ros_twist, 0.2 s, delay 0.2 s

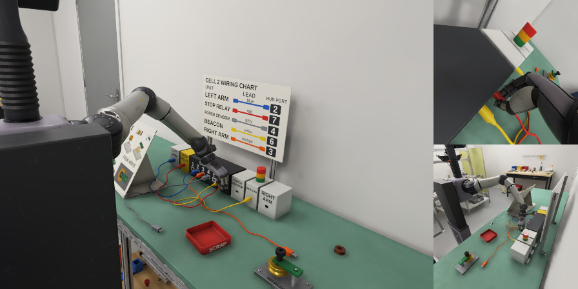R 153 -647 47, 2 -15 -99, -98 -22 1, 9, tips 13 28 105, 17 50 105, 3 49 106, -10 44 102. Base. Camera -658 47 585, 74 -60 -32, -62 -79 4

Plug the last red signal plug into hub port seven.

twist: {linear: {x: 0.003, y: -0.015, z: -0.001}, angular: {x: 0.00, y: 0.00, z: 0.00}}
gripper: {position: 0.000}
thumb: {thumb_x: 0.000, thumb_y: 0.000, thumb_z: 0.000}
index: {index_x: -0.001, index_y: -0.007, index_z: -0.004}
middle: {middle_x: 0.000, middle_y: 0.000, middle_z: 0.000}
ring: {ring_x: 0.000, ring_y: 0.000, ring_z: 0.000}
cmd_vel: {linear: {x: 0.000, y: 0.000}, angular: {z: 0.00}}
